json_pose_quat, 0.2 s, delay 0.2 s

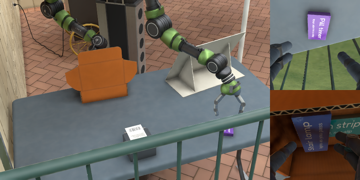R 231 -24 795, 35 26 -90, -59 81 0, 69, tips 0 -43 145, 12 45 147, -12 42 146. L 299 723 842, 43 8 -90, -18 98 0, 83, tips 0 51 145, 12 -49 147, -12 -49 147. Base. Camera 1626 885 1876, -75 -35 -57, -39 92 -5
{"right": {"position": [0.231, -0.024, 0.795], "rotation": [0.212, -0.304, 0.926, 0.071], "gripper": 0.069, "thumb": [0.000, -0.043, 0.145], "index": [0.012, 0.045, 0.147], "middle": [-0.012, 0.042, 0.146]}, "left": {"position": [0.299, 0.723, 0.842], "rotation": [0.223, -0.089, 0.971, 0.019], "gripper": 0.083, "thumb": [0.000, 0.051, 0.145], "index": [0.012, -0.049, 0.147], "middle": [-0.012, -0.049, 0.147]}, "base": [0.000, 0.000, 0.000]}

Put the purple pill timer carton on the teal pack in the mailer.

{"right": {"position": [0.231, -0.024, 0.865], "rotation": [0.213, -0.303, 0.926, 0.072], "thumb": [0.000, -0.044, 0.145], "index": [0.012, 0.043, 0.147]}, "left": {"gripper": 0.084, "index": [0.012, -0.050, 0.147], "middle": [-0.012, -0.050, 0.147]}}
